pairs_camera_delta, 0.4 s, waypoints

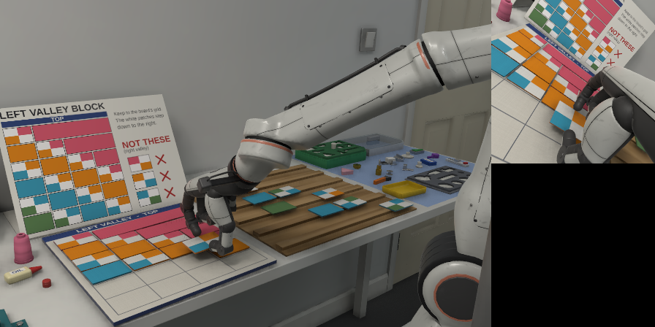R -81 161 978, -8 92 39, -61 -35 71, 26, tips 24 33 155, 24 97 157, 9 63 91, -14 60 82, -31 58 74. Base. Camera 479, 2 -95 -30

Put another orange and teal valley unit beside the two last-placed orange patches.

position x=-17 y=+15 z=-23 rotation rx=+0.3 ry=-0.6 rz=+0.4 grip=-16 thumb thumb_x=+0 thumb_y=+4 thumb_z=-1 index index_x=+1 index_y=-5 index_z=-1 middle middle_x=+0 middle_y=-1 middle_z=+0 ring ring_x=+1 ring_y=+0 ring_z=+0 little little_x=+1 little_y=-1 little_z=+1 | base forward=+0 left=+0 turn_left=+0.0
